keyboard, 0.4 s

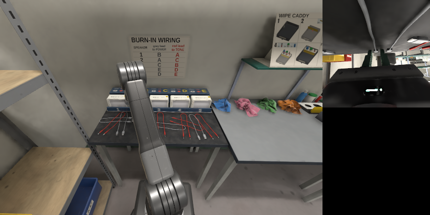R -126 607 510, 9 61 -78, 99 0 12, 23. Base. Head 3 38. Camera 623, 0 62 79, 100 0 0

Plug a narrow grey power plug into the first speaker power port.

> r1 x23
